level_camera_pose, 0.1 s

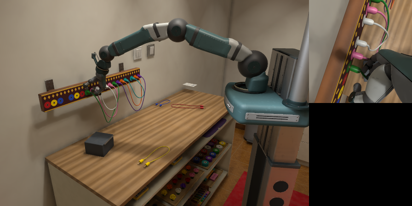R -347 385 1122, -79 58 -23, 44 77 46, 16, tips 17 25 106, 17 70 107, 7 43 74. Base. Camera 1506, 0 37 93, 100 0 0
R413596530421558477544577546016t500500500i500500500m500500500 B500500500

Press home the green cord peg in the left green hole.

R410596532421557478544578546017i500498501
